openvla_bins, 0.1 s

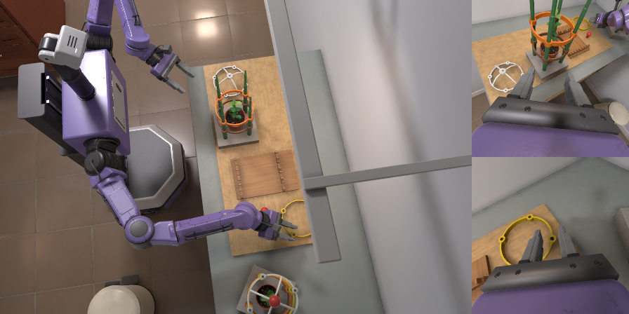R 197 270 1397, 82 36 45, -26 93 -28, 33. L -175 -264 1394, 72 54 43, -48 84 -25, 60. Base. Camera 1477, -2 -30 -95

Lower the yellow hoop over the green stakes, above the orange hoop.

131 130 133 126 128 128 89 128 128 128 128 128 128 163 128 128 128
